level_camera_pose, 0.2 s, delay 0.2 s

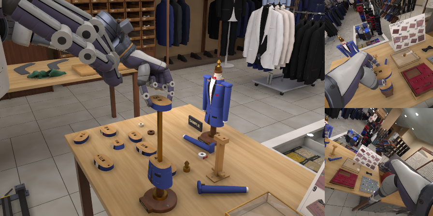R -105 92 237, 31 94 12, 88 -34 33, 96, tips 15 -12 123, 21 106 124, 4 106 125, -13 107 122, -28 104 102. L -7 275 682, 21 90 -37, -86 0 -50, 28, tips 15 -17 124, 15 -74 125, 6 -45 62, -10 -43 56, -22 -41 51. Camera 1458, 0 40 92, 100 0 0
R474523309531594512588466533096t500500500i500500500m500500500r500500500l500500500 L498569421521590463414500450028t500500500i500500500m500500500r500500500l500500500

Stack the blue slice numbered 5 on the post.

L498581421521590463414500450013t501479496i502520496m500501501
